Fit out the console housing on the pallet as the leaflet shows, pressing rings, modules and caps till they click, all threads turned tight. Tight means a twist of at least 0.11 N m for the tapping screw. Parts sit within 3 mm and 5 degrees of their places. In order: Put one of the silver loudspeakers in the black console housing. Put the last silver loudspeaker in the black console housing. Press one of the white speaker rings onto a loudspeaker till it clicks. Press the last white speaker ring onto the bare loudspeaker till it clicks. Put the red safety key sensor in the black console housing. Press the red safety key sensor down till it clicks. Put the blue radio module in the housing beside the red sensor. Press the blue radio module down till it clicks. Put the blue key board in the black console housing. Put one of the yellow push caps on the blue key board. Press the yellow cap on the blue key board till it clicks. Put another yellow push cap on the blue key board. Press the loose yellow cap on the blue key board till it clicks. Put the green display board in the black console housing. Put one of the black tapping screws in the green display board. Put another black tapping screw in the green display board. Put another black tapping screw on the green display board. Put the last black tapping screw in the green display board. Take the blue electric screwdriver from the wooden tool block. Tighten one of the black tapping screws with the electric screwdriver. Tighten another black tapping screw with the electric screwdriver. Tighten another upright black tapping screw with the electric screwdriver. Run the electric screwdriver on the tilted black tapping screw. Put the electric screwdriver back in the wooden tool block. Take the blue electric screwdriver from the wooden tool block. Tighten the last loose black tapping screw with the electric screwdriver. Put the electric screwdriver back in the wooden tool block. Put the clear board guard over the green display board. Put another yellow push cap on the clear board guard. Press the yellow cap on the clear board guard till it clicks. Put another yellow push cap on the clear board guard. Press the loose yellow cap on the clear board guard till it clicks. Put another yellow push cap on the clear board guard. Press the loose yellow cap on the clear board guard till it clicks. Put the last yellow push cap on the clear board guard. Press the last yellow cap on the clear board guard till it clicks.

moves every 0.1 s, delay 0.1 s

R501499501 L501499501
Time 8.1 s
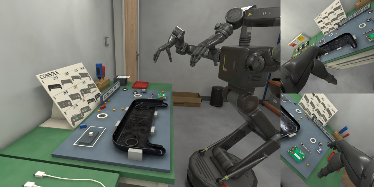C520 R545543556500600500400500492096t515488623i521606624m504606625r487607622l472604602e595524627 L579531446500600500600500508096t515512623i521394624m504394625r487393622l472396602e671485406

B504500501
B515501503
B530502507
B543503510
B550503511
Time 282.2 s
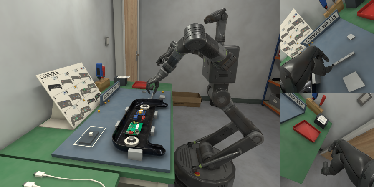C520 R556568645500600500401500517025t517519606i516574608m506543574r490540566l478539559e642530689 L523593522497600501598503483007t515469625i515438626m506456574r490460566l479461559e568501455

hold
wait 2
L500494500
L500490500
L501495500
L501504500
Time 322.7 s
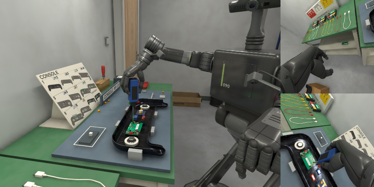C520 R496560425502600502406502465036t515521624i521571625m504572625r488572621l472568609e522523511 L563568318501600500591499542025t515480625i515426626m506456574r490460566l479461559e659505304

R500496502
hold
R501498501
R501500502e501497502
R501500502
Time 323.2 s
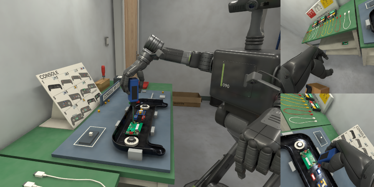C520 R496560425503600502406503466036t515521624i521572625m504572625r488572621l472568609e522523511 L562568318501600500591499542025t515480625i515426626m506456574r490460566l479461559e659505304

R501501501
hold
R500502501
hold
hold
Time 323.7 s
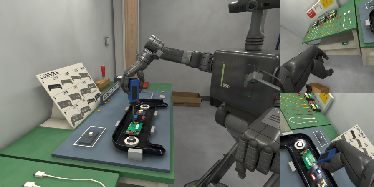C520 R496560425502600502406503466036t515521624i521571625m504572625r488572621l472568609e523522512 L563568318501600500591499542025t515480625i515426626m506456574r490460566l479461559e659505304

hold
hold
hold
hold
hold
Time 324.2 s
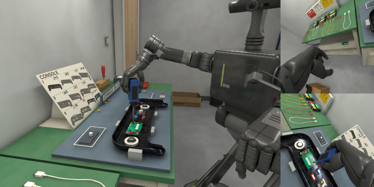C520 R496560425502600502406503466036t515521624i521571625m504572625r488572621l472568609e523522512 L563568318501600500591499542025t515480625i515426626m506456574r490460566l479461559e659505304

R500499501t502540485i500476493m500488496r500495499
R500496501500501500500
R500496499
R500498498
hold
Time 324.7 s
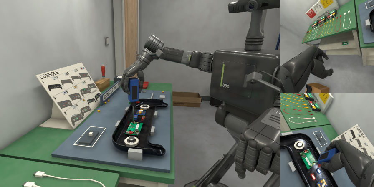C520 R496560425502600502406503467036t515521624i522571626m504572625r488572621l472568609e522522511 L562568318501600500591499542025t515480625i515426626m506456574r490460566l479461559e659505304

R501500500
R501501501
R501501501
hold
hold
hold
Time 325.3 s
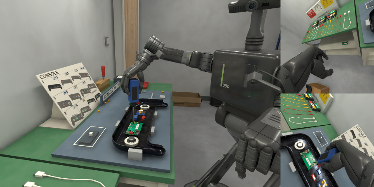C520 R496561425502600502406503467036t515521624i522571626m504572625r488572621l472568609e522522511 L563568318501600500591499542025t515480625i515426626m506456574r490460566l479461559e659505304

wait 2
R500501501
R501504501
R501505501
R501506501
hold
R500507502
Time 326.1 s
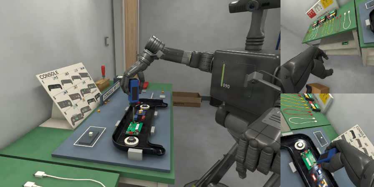C520 R496561424502600501406502467036t515521624i522571626m504572625r488573621l472568609e522523511 L563568318500600500591500542025t515480625i515426626m506456574r490460566l479461559e659505304

R499507502
hold
hold
Rt507541484i498478493
R499508503
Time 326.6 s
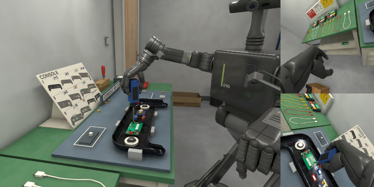C520 R496561424502600501406502466036t510520624i523569625m504572625r488575622l472568609e522523511 L563568318500600500591500542025t515480625i515426626m506456574r490460566l479461559e659505304

hold
Rt512542484i498480493
hold
hold
Rt514542484
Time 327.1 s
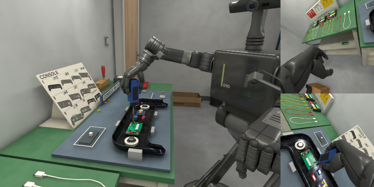C520 R496561424501600501406502466036t509520624i521569625m504572625r488575622l472568609e522523511 L563568318500600500591500542025t515480625i515426626m506456574r490460566l479461559e659505304

hold
R498508502
hold
R499508502
Rt514542483
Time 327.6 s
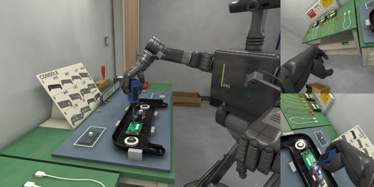C520 R496561424501600501406502466036t511520624i521569625m504572625r488575622l472568609e522523511 L563568318500600500591500542025t515480625i515426626m506456574r490460566l479461559e659505304

hold
hold
hold
Rt508541484i499476493
hold
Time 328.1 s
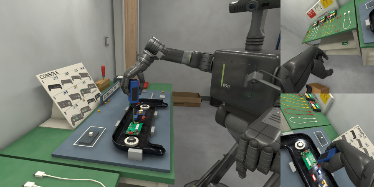C520 R496562425502600501406502466036t518521624i521572625m504572625r488572621l472568609e522523511 L563568318500600500591500542025t515480625i515426626m506456574r490460566l479461559e659505304

R500508501
hold
R500508502
hold
Rt507540484
